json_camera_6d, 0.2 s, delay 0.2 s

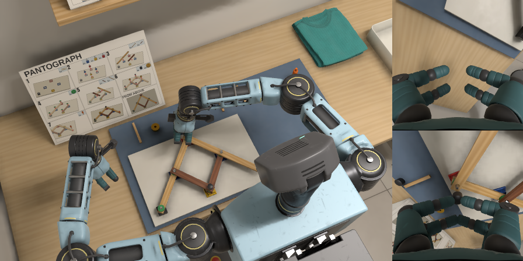R -52 9 1471, -16 44 88, 4 90 -44, 8, tips 19 -12 108, 19 12 108, -19 5 107, -19 -6 107. L -297 140 1364, 1 44 90, 73 62 -30, 24, tips 19 20 109, 19 -20 109, -19 -20 109, -19 20 109. Base. Camera 2242, -1 -44 -90
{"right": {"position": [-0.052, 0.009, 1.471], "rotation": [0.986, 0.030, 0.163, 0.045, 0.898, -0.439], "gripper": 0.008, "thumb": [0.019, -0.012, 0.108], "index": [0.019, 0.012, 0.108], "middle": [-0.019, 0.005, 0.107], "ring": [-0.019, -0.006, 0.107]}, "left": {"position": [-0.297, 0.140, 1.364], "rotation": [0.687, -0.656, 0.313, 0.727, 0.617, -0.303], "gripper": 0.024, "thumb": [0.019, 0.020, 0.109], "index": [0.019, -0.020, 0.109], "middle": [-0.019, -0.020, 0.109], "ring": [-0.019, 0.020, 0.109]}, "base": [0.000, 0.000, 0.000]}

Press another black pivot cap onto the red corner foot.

{"right": {"position": [-0.049, 0.017, 1.491], "rotation": [0.986, 0.030, 0.163, 0.045, 0.898, -0.439], "gripper": 0.000, "thumb": [0.019, -0.007, 0.105], "index": [0.019, 0.004, 0.103], "middle": [-0.019, 0.000, 0.104], "ring": [-0.019, 0.000, 0.103]}, "left": {"position": [-0.297, 0.140, 1.364], "rotation": [0.687, -0.656, 0.313, 0.727, 0.617, -0.303], "gripper": 0.024, "thumb": [0.019, 0.020, 0.109], "index": [0.019, -0.020, 0.109], "middle": [-0.019, -0.020, 0.109], "ring": [-0.019, 0.019, 0.108]}, "base": [0.000, 0.000, 0.000]}
